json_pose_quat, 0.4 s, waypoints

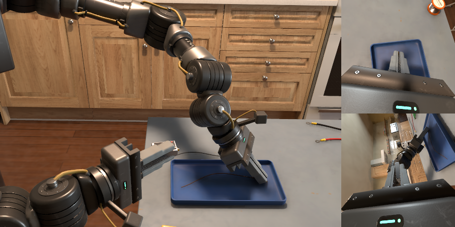R 628 236 185, 9 100 0, 0 0 -100, 11. L 709 477 20, 60 29 -74, 43 -90 -1, 3. Camera 972 -104 582, -59 60 -54, 71 71 2
{"right": {"position": [0.628, 0.236, 0.185], "rotation": [0.707, -0.706, 0.033, -0.030], "gripper": 0.011}, "left": {"position": [0.709, 0.477, 0.020], "rotation": [0.081, -0.911, -0.205, -0.348], "gripper": 0.003}}

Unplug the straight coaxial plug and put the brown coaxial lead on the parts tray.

{"right": {"rotation": [0.707, -0.706, 0.033, -0.031], "gripper": 0.000}, "left": {"position": [0.708, 0.474, 0.043], "rotation": [0.071, -0.917, -0.178, -0.351], "gripper": 0.042}}
